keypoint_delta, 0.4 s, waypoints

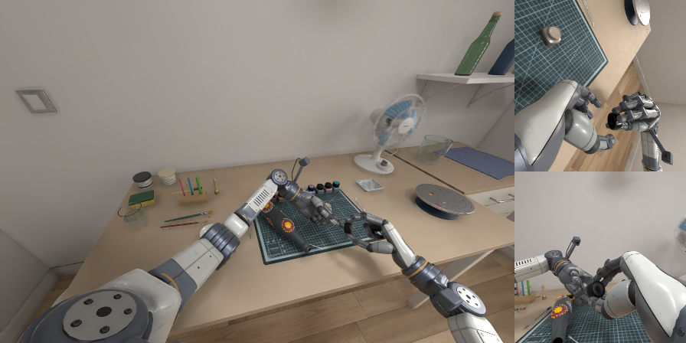R 264 405 311, -79 34 51, 18 -67 72, 25, tips 16 28 124, 24 68 125, 6 66 125, -10 42 56, -22 42 51. L 238 412 337, 55 10 -83, -58 -67 -46, 34, tips 15 -13 124, 15 -81 125, 6 -44 74, -10 -41 66, -21 -39 59. Camera 542, 0 56 83, 100 0 0

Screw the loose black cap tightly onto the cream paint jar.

R516469493513528477491547455t501514496i499493498m499491496r500500500l501500500 L480499526512520505512521521t500500500i500499500m500500500r500500499l500500500
